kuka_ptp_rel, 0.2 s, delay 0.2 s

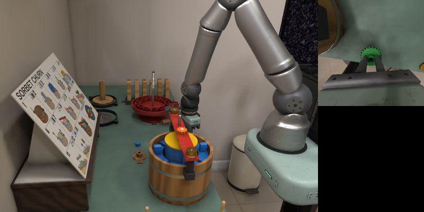R joints 22 30 -13 136 26 15 107, 328 -191 52, 0 0 -100, 26 -97 0, 23. Torso joints 534. Base. Camera 596 734 632, -14 -90 -41, -99 14 3

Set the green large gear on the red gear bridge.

PTP_REL {A1 -5.69, A2 -6.83, A3 -5.98, A4 -0.97, A5 -6.22, A6 7.69, A7 5.52}
GRIP(12.5)
